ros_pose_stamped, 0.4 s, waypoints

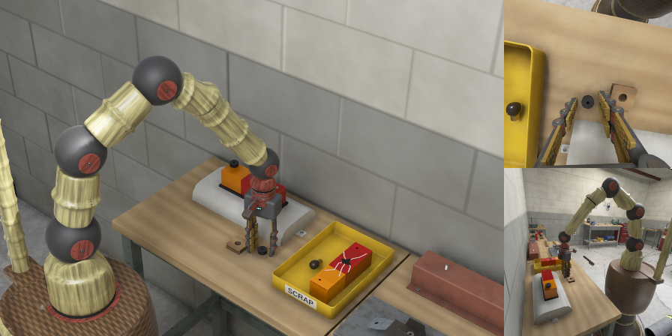R 528 -120 25, -1 0 -100, -33 94 0, 44. Camera -635 -1319 1460, 56 60 -57, 73 -68 0
pose: {position: {x: 0.5276, y: -0.1201, z: 0.0253}, orientation: {x: 0.169, y: -0.986, z: 0.000, w: 0.004}}
gripper: {position: 0.0437}

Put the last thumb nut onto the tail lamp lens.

pose: {position: {x: 0.5275, y: -0.1203, z: 0.0246}, orientation: {x: 0.170, y: -0.986, z: 0.000, w: 0.004}}
gripper: {position: 0.0043}
